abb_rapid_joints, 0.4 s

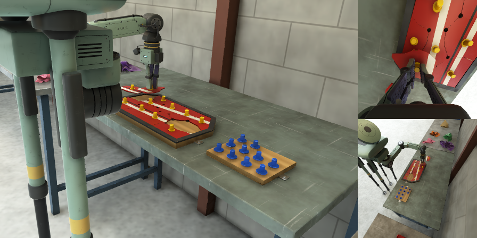R joints -87 102 80 97 -103 -98 59, 635 306 83, 0 0 -100, -95 -31 0, 11. Torso joints 619. Base. Camera -132 -711 446, 63 68 -37, 75 -66 6
MoveAbsJ [-86.9,102.1,79.9,97.3,-103.3,-98.0,59.3], vmax, fine, tool0;
g_MoveTo 11.0;
Set_torso [619.3];
Set_base [0.0,0.0,0.0];

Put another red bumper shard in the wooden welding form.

MoveAbsJ [-89.9,100.1,82.0,97.7,-101.3,-96.5,65.0], vmax, fine, tool0;
g_MoveTo 0.0;
Set_base [0.2,0.0,0.0];
